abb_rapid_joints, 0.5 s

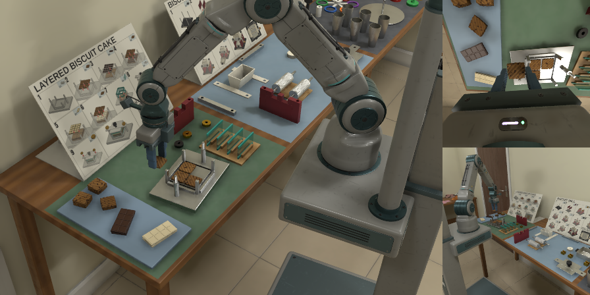R joints -30 34 -5 106 5 40 23, 509 220 934, 0 1 -100, -2 -100 -1, 39. Torso joints 555. Base. Camera -145 1244 1982, 32 -70 -64, -91 -42 1
MoveAbsJ [-29.8,33.8,-4.9,106.0,4.9,39.9,22.9], vmax, fine, tool0;
g_MoveTo 39.1;
Set_torso [554.6];
Set_base [0.0,0.0,0.0];

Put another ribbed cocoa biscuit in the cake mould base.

MoveAbsJ [-20.9,27.7,-4.7,125.6,4.8,26.8,13.2], vmax, fine, tool0;
g_MoveTo 34.2;
Set_base [0.1,0.0,0.0];
